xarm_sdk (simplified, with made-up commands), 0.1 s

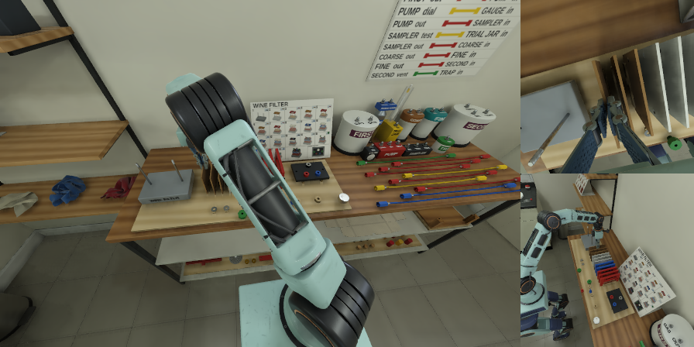R 565 290 127, 0 -1 -100, -3 -100 1, 4. Base. Camera -1 125 638, 68 -9 -73, -14 -99 0
arm.set_servo_cartesian([565.1, 290.3, 126.6, 179.6, -0.3, -1.7])
arm.set_gripper_position(22)
base.move(0.0, 0.0, 0.0)

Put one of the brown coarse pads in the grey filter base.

arm.set_servo_cartesian([562.3, 296.5, 162.7, 177.2, -3.0, 1.3])
arm.set_gripper_position(0)
base.move(0.1, 0.2, 0.0)
